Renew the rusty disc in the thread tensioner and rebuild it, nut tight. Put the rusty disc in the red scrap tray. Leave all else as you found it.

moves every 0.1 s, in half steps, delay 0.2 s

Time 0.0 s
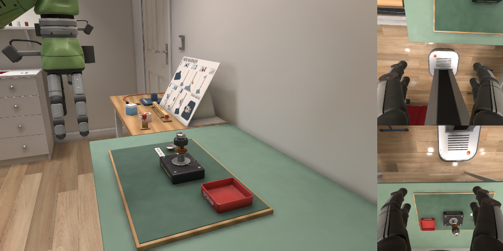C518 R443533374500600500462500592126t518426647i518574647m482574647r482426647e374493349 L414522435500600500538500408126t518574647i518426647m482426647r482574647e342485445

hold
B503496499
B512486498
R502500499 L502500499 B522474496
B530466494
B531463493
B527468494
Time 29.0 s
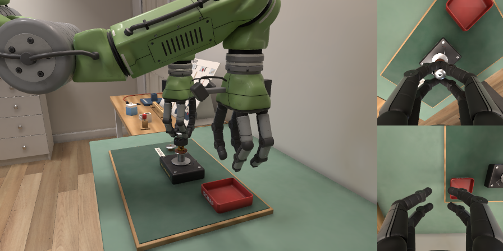C518 R521547360500600500463500593031t518476647i518523647m482523647r482477647e447502348 L494555415500600499458500409000t519507647i518493647m482493647r482507647e417500427

L497498502500396500500t500483491i500524486m500523487r500477487
L496498501500392500500t500481489i500527483m500526484r500473484
L497498500500392500500t499479487i500531480m500530481r500470480
L497498500500392500500t499476485i500534477m500533478r500467477
L496498501500392500500t500474483i500537473m500536474r500464474
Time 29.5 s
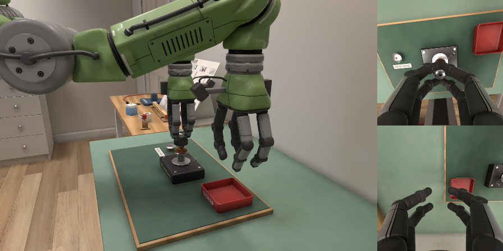C518 R521547360500600500463500593031t518476647i518523647m482523647r482477647e447502348 L494556415500600500534500406000t519505646i518495646m482495646r482505646e418502427

L497498502500392500500t500473482i500538471m500535473r500464473
L498498501500390500500
L498498501500392500500m500535474
L497498502500392500500i500538472
L497498502500392500500
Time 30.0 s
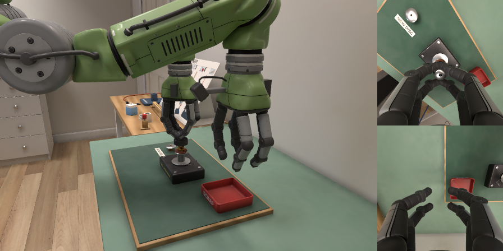C518 R521547360500600500463500593031t518476647i518523647m482523647r482477647e447502348 L494556415500600500597500477000t519504646i518495646m482496645r482503645e418506426

L498498501500390500500
L497498502500392500500r500465473
L497498502500392500500
L497498502498392501500
L497498502498392501500
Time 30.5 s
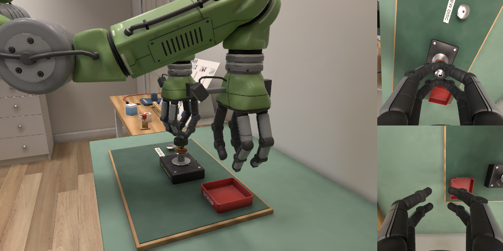C518 R521547360500600500463500593031t518476647i518523647m482523647r482477647e447502348 L494556415500600500573500568000t519504646i518495646m482497645r482503645e419509426

L497498502500392500500
L497498502500392500500
L496498501500392500500
L496498501500392500500
L496498501500392500500
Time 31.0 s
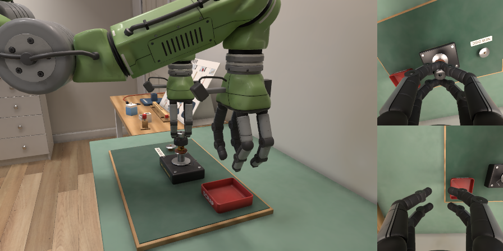C518 R521547360500600500463500593031t518476647i518523647m482523647r482477647e447502348 L494555415500600500484500599000t519504646i518495646m482496645r482503645e419511426

L496498501500392500500
L496500501500392500500
L497498502500390500500
L497498502500390500500
L498500501500392500500
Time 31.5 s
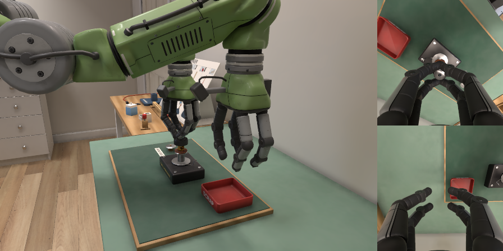C518 R521547360500600500463500593031t518476647i518523647m482523647r482477647e447502348 L494556415500600500409500541000t519503645i518496646m482495645r482504646e420513426

L498500501499396498500t499476485i500537473
L497498502499414498500t499484490i500528481m500527482r500473482
L497498502500436500500t499500498i500508494m500507495r500493495
L497500502500464500500t500511501i500492499m500492500r500509500
Lt500511502i500489501m500490501r500510501
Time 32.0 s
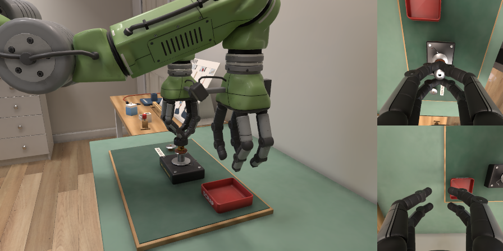C518 R521547360500600500463500593031t518476647i518523647m482523647r482477647e447502348 L494555415500600500410500455000t519503645i518496646m482495646r482505646e420514426

Lt500510503i500487503
Lt500504501i500492502
L497498500500508500500i500498501
L497498500500544500500
L498498501500584500500i500501500
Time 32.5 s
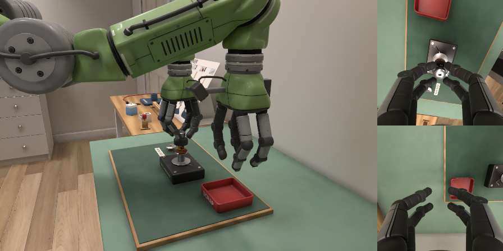C518 R521547360500600500463500593031t518476647i518523647m482523647r482477647e447502348 L494556416500600500415500447015t519515647i518484647m482485646r482514646e420514426

L498498501500604500500
L498496501500608500500
L496498501500608500500
L496498501500610500500
L498498501499608498500
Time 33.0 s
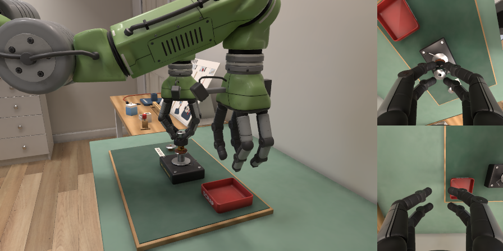C518 R521547360500600500463500593031t518476647i518523647m482523647r482477647e447502348 L494555415500600500403500523015t519515647i518485647m482485646r482515647e420513426

L498498501500608500500
L498498501500608500500
L497498500500608500500
L496498501500608500500
L496498501500610500500
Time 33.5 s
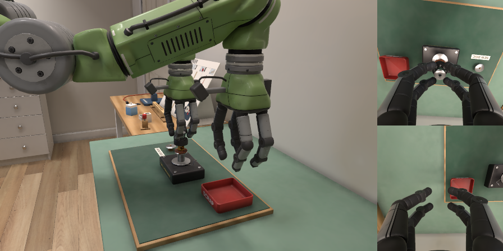C518 R521547360500600500463500593031t518476647i518523647m482523647r482477647e447502348 L494556415500600500475500597015t519515647i518485647m482485646r482515647e420512426

L498498501499608498500
L498498501499608498500
L498498501500608500500
L497498502502608499500
L498498501500608497500
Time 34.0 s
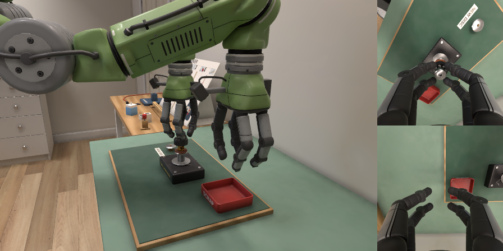C518 R521547360500600500463500593031t518476647i518523647m482523647r482477647e447502348 L494555415500600499559501580015t519515647i518485647m482485646r482515647e419510426

L497498500500608500500
L496498501500608500500
L496498501500608500500
L497498502500608500500
L498498501499608498500
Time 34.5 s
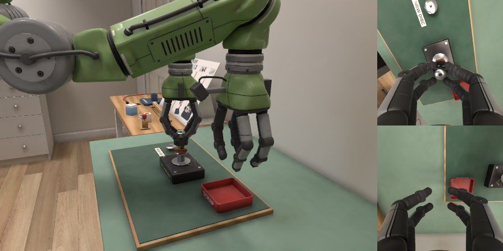C518 R521547360500600500463500593031t518476647i518523647m482523647r482477647e447502348 L494555415500600500600500495015t519515647i518485647m482485646r482515647e419507426

L498498501499608498500
L497498500500610500500
L496498501500608500500
L497498502499608498500
L498498501499608498500
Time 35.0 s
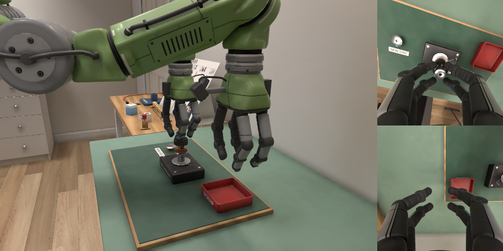C518 R521547360500600500463500593031t518476647i518523647m482523647r482477647e447502348 L494555415499600500551500414015t519515647i518485647m482485646r482515647e418504426

L498498501502604499500t500497500i500504499m500502500r500497500
L498498501502586499500t500495500i500506499m500504500r500495500
L496500501500564500500t500495500i500506500r500495500
L497498500497534500500t500495500i500505500m500504500r500495500
L498498501500512500500t500495500i500505500m500504500r500495500
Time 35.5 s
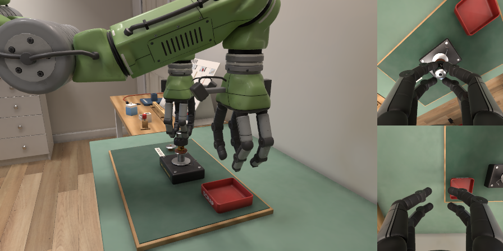C518 R521547360500600500463500593031t518476647i518523647m482523647r482477647e447502348 L494555415500600500466500406007t519512647i518489646m482487646r482512647e418501426

L498498501t500495500i500500499m500504500r500495500
L496498501500500500500t500496500i500499500m500504500r500496500
Lm500504500
Lt500497498i500506498m500504498r500495497
L497500502500492500500t500493497i500511496m500509496r500490495
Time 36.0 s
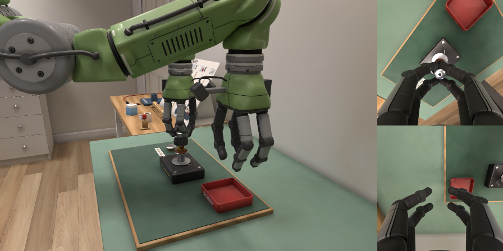C518 R521547360500600500463500593031t518476647i518523647m482523647r482477647e447502348 L494555415500600500457500410000t519505647i518490647m482492647r482506647e418500426

L497500502500456500500t500493497i500512496m500509496r500489495
L497498502500416500500r500490496
L497498502500396500500t500492496i500512495m500511495r500488495
L498498501500392500500t499490495i500513493m500513494r500487493
L496498501500392500500t499489494i500515492m500515493r500485492
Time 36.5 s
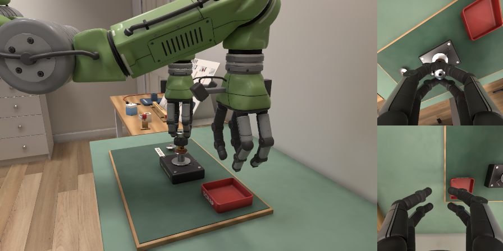C518 R521547360500600500463500593031t518476647i518523647m482523647r482477647e447502348 L494555415500600500496500400000t519505647i518493647m482493646r482505646e418501426

L496498501500392500500t500488494i500517491m500516492r500483491
L497498500500392500500t500487493i500519490m500518490r500481490
L498498501500392500500t500486493m500519490
L496498501500392500500
L497498502500392500500
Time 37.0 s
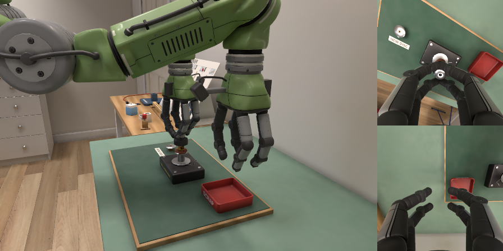C518 R521547360500600500463500593031t518476647i518523647m482523647r482477647e447502348 L494555415500600500581500441000t519504646i518494646m482493646r482504646e418505426

L498498501500392500500
L498498501500390500500
L497500502500392500500
L497498502500392500500
L497498502500392500500
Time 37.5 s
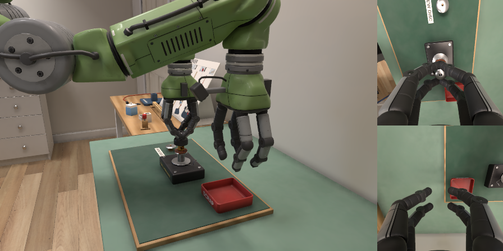C518 R521547360500600500463500593031t518476647i518523647m482523647r482477647e447502348 L494555415500600500594500535000t519504646i518493646m482493646r482504646e419508426

L497500502500390500500
L497500502500392500500
L497498502498392501500
L497498502498392501500
L497498502500392500500
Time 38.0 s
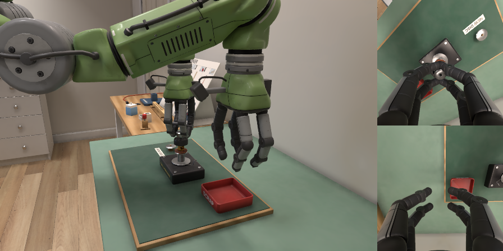C518 R521547360500600500463500593031t518476647i518523647m482523647r482477647e447502348 L494555415500600500523500597000t519504646i518493646m482494646r482504646e419511426

L496500501500392500500
L497498500500392500500
L497498500500392500500
L497498500500392500500
L498498501500392500500
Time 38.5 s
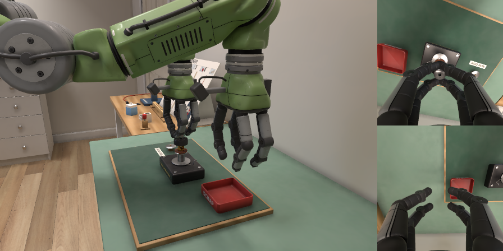C518 R521547360500600500463500593031t518476647i518523647m482523647r482477647e447502348 L494555415500600500432500573000t519504646i518493646m482494646r482504646e420513426

L497498502500390500500
L497498502500390500500
L498498501499396498500
L498498501499414498500
L496498501500436500500
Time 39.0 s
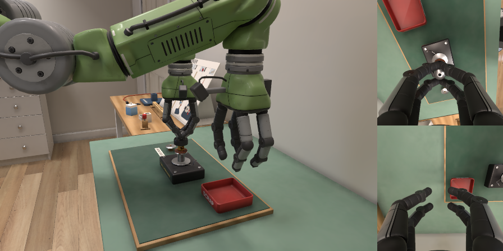C518 R521547360500600500463500593031t518476647i518523647m482523647r482477647e447502348 L494555415500600500401500483000t519504646i518493646m482494646r482504646e420514426

L496488501500464500500
L498476501
L498470501t499491495i500514493m500513494r500486493
L496472501
L496482501
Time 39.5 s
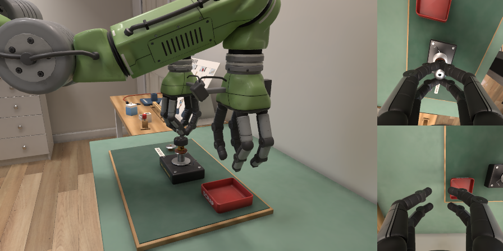C518 R521547360500600500463500593031t518476647i518523647m482523647r482477647e447502348 L494552415500600500416500446000t519504646i518493646m482493646r482504646e421514426

hold
hold
R491500515 L489498511500510500500
R481500535 L477498523500522500500
R470502559 L462498539500528500500
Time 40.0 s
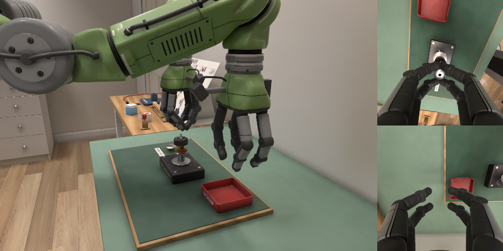C518 R521547360500600500463500593031t518476647i518523647m482523647r482477647e447502348 L494549415500600500415500447000t518504646i518493646m482493646r482504646e421513426

R459504577 L451498551500528500500
R453504589 L441500561500530500500t500490495i500515493m500514493r500485493
R452506595 L436500567500532500500t500488494i500517492m500516492r500483491
R452506595 L435500570501534502500t500487494i500519491m500518491r500481490
R451506596 L437500569501536502500t500486493i500520490m500519490r500480489
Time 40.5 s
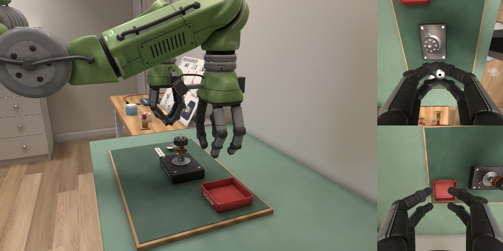C518 R512548378501600500463501593031t518476647i518523647m482523647r482477647e442505353 L482549428501600500404501471000t519504646i518493646m482493646r482504646e412515431

R452506595 L437500569501536502500
R454506594 L436500567501536502500
R456506590 L436500567501536502500
R458506583 L436500567501538502500
R467502566503498500500 L437500569501538502500
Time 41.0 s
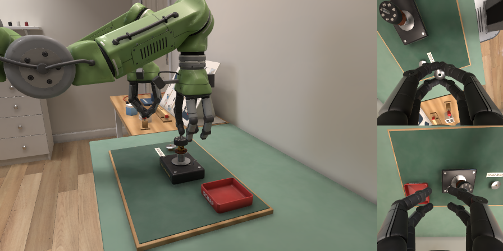C518 R500550403500600499463501593031t518476647i518523647m482523647r482477647e438507362 L466549446501600500400501503000t519504646i518493646m482493646r482504646e396515436

R477502543 L437504569501536502500
R487500520 L437514566501536502500
L441526561501536502500
L452546549501534502500
R500498497e502490499 L463566537501532502500
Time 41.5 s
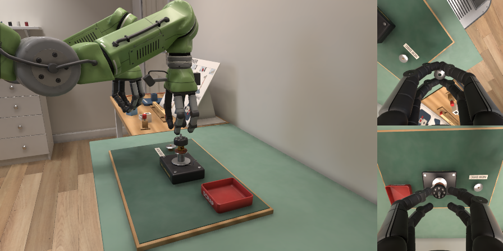C518 R494551416500600500463500593031t518476647i518523647m482523647r482477647e436508368 L449551464501600500407501536000t519504646i518493646m482493646r482504646e382514438

L477574523502532499500
L490570510502530499500
L496556501502528499500
L497538500501524502500
L499518498500514500500
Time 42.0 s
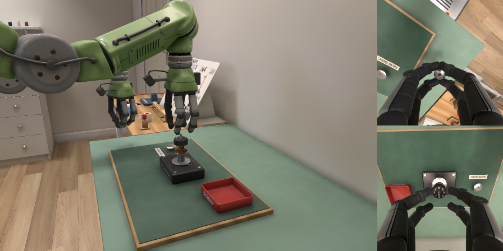C518 R494551416500600500463500593031t518476647i518523647m482523647r482477647e436507368 L443570471500600500423501563000t519504646i518493646m482493646r482504646e375522436

Lt500489494i500517491m500516492r500483491
L499498498502500499500t500491495i500514493m500513494r500486493
hold
hold
hold
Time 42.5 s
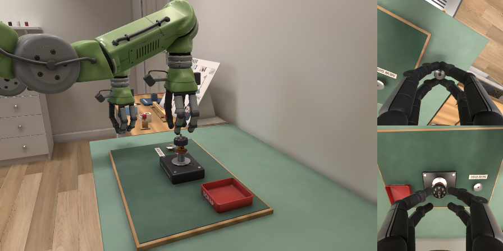C518 R494551416500600500463500593031t518476647i518523647m482523647r482477647e436507368 L443572471500600500427500568000t519504646i518493646m482493646r482504646e375523436

hold
R498498497 L499498496
hold
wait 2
R499514498
R500530497
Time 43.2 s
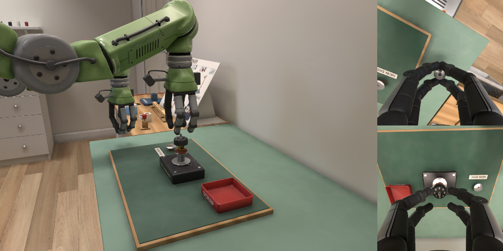C518 R494551416500600500463500593031t518476647i518523647m482523647r482477647e436507367 L443572471500600500427500568000t519504646i518493646m482493646r482504646e375523436

R499540496
R498536497
R496522498
hold
R499500498500500500500
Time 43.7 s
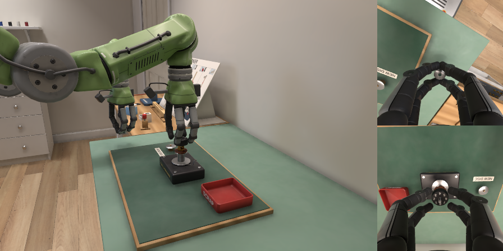C518 R494559415500600500463500593031t518476647i518523647m482523647r482477647e436510367 L443572471500600500427500568000t519504646i518493646m482493646r482504646e375523436

Rt500503500i500497500m500497500r500503500
Rt500505500i500495500m500495500r500505500
Rt500505500i500495500m500495500r500505500
Rt500505500i500495500m500495500r500505500
Rt500505500i500495500m500495500r500505500
Rt500506500i500495500m500494500r500505500
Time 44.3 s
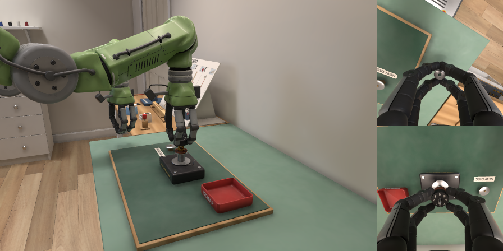C518 R494559415500600500463500593021t518482647i518519647m482519647r482481647e435511367 L443572471500600500427500568000t519504646i518493646m482493646r482504646e375523436

Rt500503498i500496498m500496498r500504498
Rt500505497i500491496m500491496r500509496
Rt500509496i500486494m500486494r500513494
Rr500513495
hold
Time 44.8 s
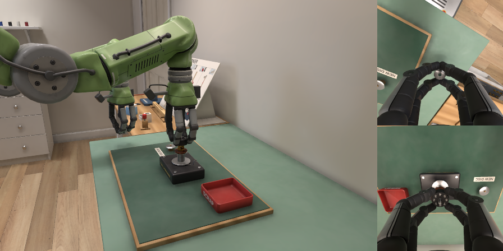C518 R494559415500600500463500593016t519484646i518516646m482516646r482484646e435511367 L443572471500600500427500568000t519504646i518493646m482493646r482504646e375523436

hold
R499482498
R499466498
R496450495
R495444486
R490458457
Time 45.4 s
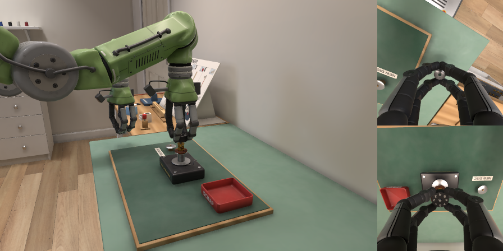C518 R494556415500600500463500593014t519485646i518516646m482516646r482484646e436509367 L443572471500600500427500568000t519504646i518493646m482493646r482504646e375523436

R483480425 L499498498
R477496404
R476504397
R477518399
R478532406
